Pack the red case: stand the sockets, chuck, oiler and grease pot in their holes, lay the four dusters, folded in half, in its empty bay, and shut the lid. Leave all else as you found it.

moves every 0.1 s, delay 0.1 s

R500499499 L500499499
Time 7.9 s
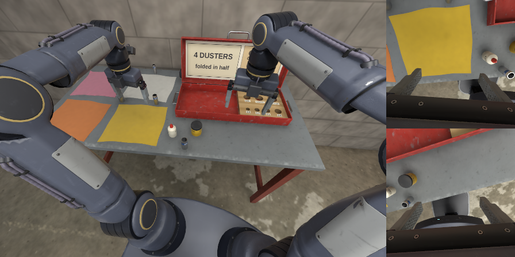C552 R545591343500600500596500472110e572536269 L441601366500600500596500472110e434536288

B501501496
B503505485
R501500499 B505510470
B508514456
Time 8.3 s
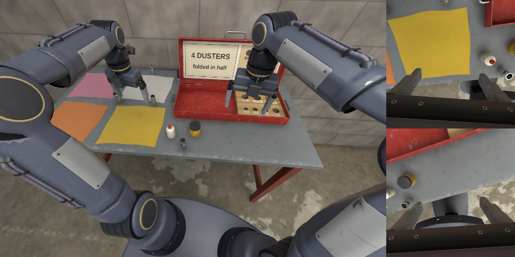C552 R544591343500600500596500472110e571536270 L441601366500600500596500472110e434536289

B511517446
B513520437
B513522431
B514522428
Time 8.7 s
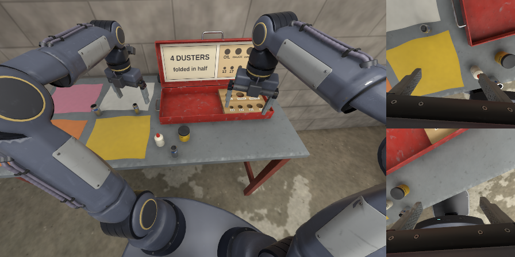C552 R545591343500600500596500472110e572536270 L441601366500600500596500472110e434536286

B514522429
B513521434
B512519440
B509515452
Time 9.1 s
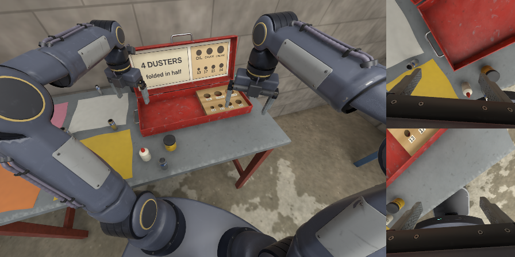C552 R545591343500600500596500472110e572536270 L441601366500600500596500472110e434536286

B507511464
B504507478
hold
L501499498
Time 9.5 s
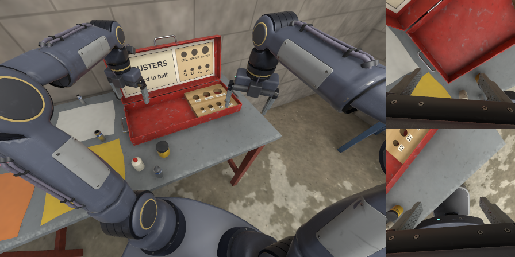C552 R545591343500600500596500472110e572536269 L441601366500600500596500472110e434536288

hold
hold
hold
hold
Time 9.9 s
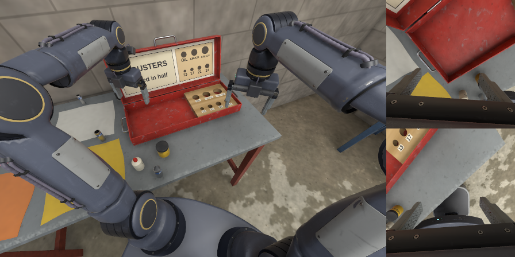C552 R545591343500600500596500472110e572536269 L441601366500600500596500472110e434536288

R493501495501496500497 L496500497500500500497
R485503492502492501493 L490502495500500500492
R477505489503489501500 L485503493
R473506487503487501488 L482503492500500500487
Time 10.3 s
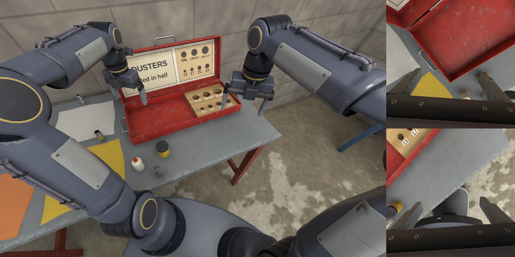C552 R541592342500600501597501478110e571536268 L439602365500600500596500472110e433536287

R470506486503485501500 L481503492
R471506486503486501495 L481504492500500500495
R471507486504486501500 L480504492
R470507486504485501495 L480504492501500500495
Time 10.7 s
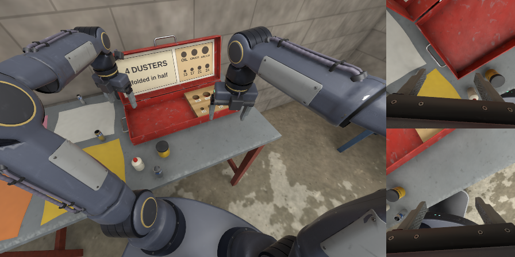C552 R527595335497600506600503501093e570534266 L430604362500600499596499472092e433535285

R470506486503485502500 L481503492
R470506485503485502495 L481503492500500501494
R470507485504485501500 L482504492
R470507486504485501496 L481504492500500500495
